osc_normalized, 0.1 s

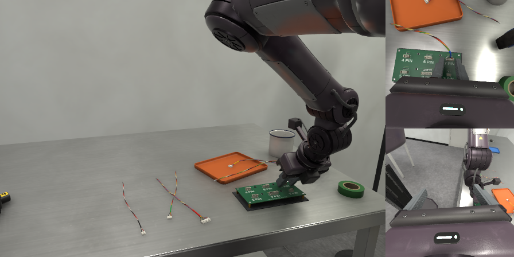R 407 -113 272, -24 88 -40, 93 33 15, 110. L 590 61 34, 61 5 -79, 8 -100 0, 26. Camera -41 435 393, 94 -18 -29, -19 -98 0

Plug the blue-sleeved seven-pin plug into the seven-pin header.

[-0.001, -0.002, 0.000, 0.000, 0.000, 0.000, -1.00, 0.020, 0.004, 0.016, 0.000, 0.000, 0.000, 0.53]
